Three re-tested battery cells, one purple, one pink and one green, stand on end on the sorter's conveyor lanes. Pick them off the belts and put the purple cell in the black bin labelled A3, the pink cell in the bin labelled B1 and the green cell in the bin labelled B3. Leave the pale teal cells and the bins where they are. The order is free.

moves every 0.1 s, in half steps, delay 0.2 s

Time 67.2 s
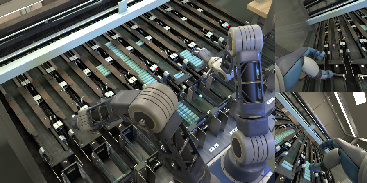C550 R574762526472580553462440570060t512503604i520575605m505576605r492534555e593669448 L451757426521593530595488470050t513492604i520429605m505430606r491467555e514657370

L470528555493504533500
R501498498 L472528555497506534500
L472526552500508534500
L473526551502512535500
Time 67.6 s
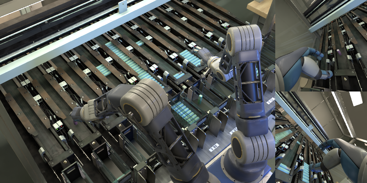C550 R574761526471579555464438570060t512503604i520575605m505576605r492534555e593669448 L443765440494597523594513467050t513492604i520429605m505430606r491467555e505664376

L475526549503514534500
L476530545506514531500
L478534542507516529500
L479536537507520529500
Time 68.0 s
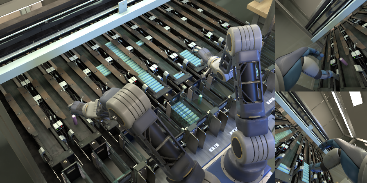C550 R574761526471579555464438570060t512503604i520575605m505576605r492534555e593669448 L437770450475593525585534460050t513492604i520429605m505430606r491467555e495675381

L482540532508522528500
L482546524509522526500
L485552518509522523500
L490546509507520519500
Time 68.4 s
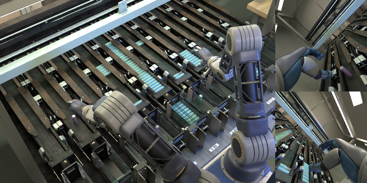C550 R574761526471579555464438570060t512503604i520575605m505576605r492534555e593669448 L432779459460585535569553451050t513492604i520429605m505430606r491467555e485690384

L494528501505512512500
L498514499503506505500
L498508499502504501500
L500504497502502501500
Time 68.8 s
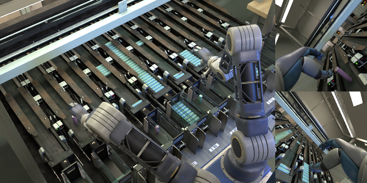C550 R574761526471579555464438570060t512503604i520575605m505576605r492534555e593669448 L429788461455578544556563446050t513492604i520429605m505430606r491467555e479699385

hold
hold
hold
hold
